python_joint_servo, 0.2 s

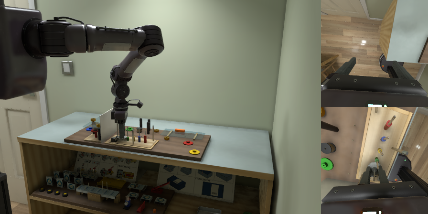R joints 90 52 -120 105 -60 -8 31, 423 -253 52, 0 0 -100, -94 -33 0, 21. L joints 142 57 -147 92 -78 25 115, 481 421 290, 0 0 -100, 0 -100 0, 110. Torso joints 837. Base. Camera -648 -799 497, 92 31 -25, 32 -95 0
right.servo_j([1.573, 0.914, -2.101, 1.835, -1.051, -0.135, 0.545])
right.gripper.move(0.021)
left.servo_j([2.470, 0.990, -2.570, 1.614, -1.361, 0.434, 2.006])
left.gripper.move(0.110)
torso.move(0.837)
base.move(0.000, 0.000, 0.000)

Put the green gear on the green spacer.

right.servo_j([1.600, 0.930, -2.087, 1.862, -1.086, -0.124, 0.557])
right.gripper.move(0.027)
left.servo_j([2.471, 0.991, -2.570, 1.615, -1.361, 0.434, 2.006])
